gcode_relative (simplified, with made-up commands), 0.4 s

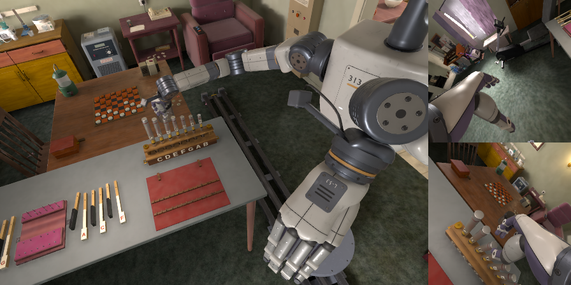R 398 -706 1070, 0 0 -100, -3 -100 0, 31, tips 15 23 124, 24 70 125, 7 70 125, -10 40 66, -21 39 60. L 572 88 1416, 0 0 -100, -100 0 0, 96, tips 15 12 123, 21 -106 124, 4 -106 125, -13 -107 122, -28 -104 102. Base. Camera 748 147 1816, -40 -55 -74, -74 67 -10

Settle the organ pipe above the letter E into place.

T1 G91 G1 X0.0 Y0.1 Z30.7
